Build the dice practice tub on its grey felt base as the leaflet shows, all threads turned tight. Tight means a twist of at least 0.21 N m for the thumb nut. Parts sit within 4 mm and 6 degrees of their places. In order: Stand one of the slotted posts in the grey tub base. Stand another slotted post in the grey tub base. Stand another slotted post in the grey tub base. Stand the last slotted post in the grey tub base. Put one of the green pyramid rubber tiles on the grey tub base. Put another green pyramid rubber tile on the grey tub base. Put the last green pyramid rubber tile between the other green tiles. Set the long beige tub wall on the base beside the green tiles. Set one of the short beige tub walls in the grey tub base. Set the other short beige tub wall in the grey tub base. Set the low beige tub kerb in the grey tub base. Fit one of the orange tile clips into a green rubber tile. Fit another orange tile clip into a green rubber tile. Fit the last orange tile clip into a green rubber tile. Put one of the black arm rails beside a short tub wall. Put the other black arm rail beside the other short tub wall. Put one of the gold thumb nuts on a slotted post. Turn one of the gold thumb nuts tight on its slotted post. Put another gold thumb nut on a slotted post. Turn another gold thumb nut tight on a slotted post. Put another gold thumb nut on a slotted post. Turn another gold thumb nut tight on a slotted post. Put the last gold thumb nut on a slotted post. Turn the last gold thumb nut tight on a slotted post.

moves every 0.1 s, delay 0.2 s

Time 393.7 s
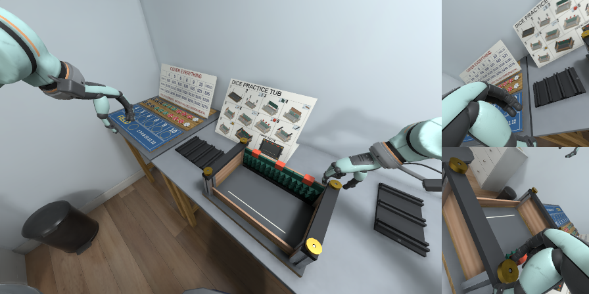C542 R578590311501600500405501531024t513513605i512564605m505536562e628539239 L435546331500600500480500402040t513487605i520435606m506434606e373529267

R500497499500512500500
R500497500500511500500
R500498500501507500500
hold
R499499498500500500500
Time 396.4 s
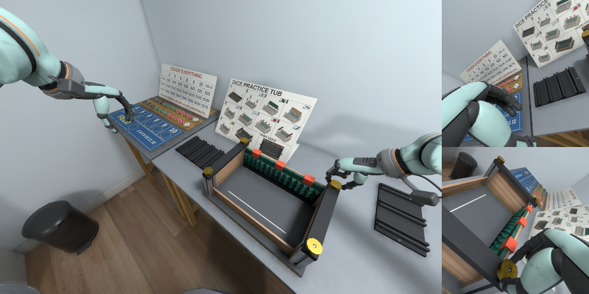C542 R579589311500600500431500573012t511522604i513557605m505536554e629533231 L435546331500600500480500402040t513487605i520435606m506434606e374529268

R502498498500519500500
R502498498500512500500
Rt509531486
hold
hold
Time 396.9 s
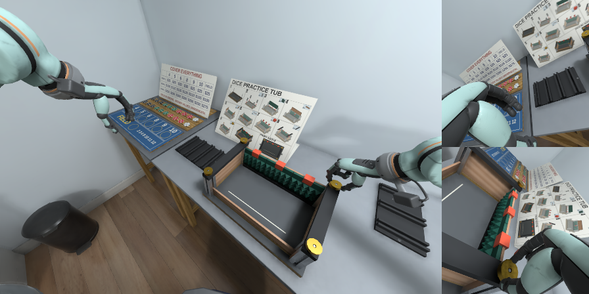C542 R579589311500600500454500589012t509522604i514557605m505537553e629532229 L435546331500600500480500402040t513487605i520435606m506434606e373529267

R502499498500509499500
R502499498500517499500t510532486
R502499498500520500500
R502499497500519500500
R502498497500512500500
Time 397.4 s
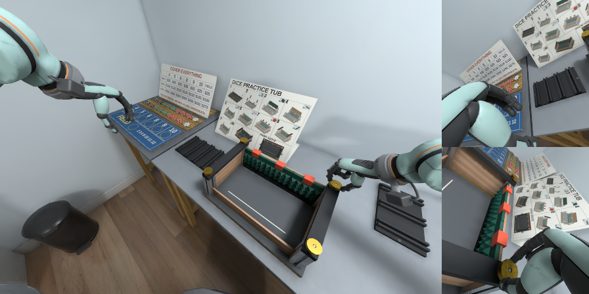C542 R579589311501600500465500594012t510523604i514557605m505537553e629531229 L435546331500600500480500402040t513487605i520435606m506434606e373528267

hold
Rt512531486
hold
R502499498500502500500
R501499497500509500500
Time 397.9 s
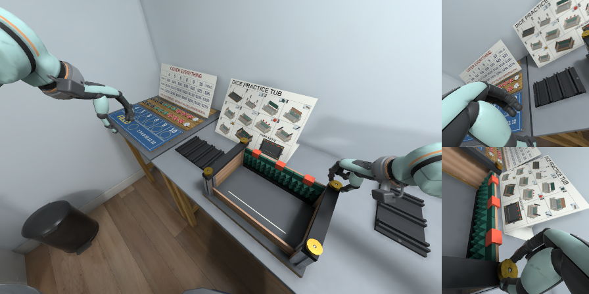C542 R579589311500600500482500598012t510523604i514557605m505537553e629531230 L435546331500600500480500402040t513487605i520435606m506434606e373528267

R501499497500515500500
R501499498500512500500
hold
hold
hold
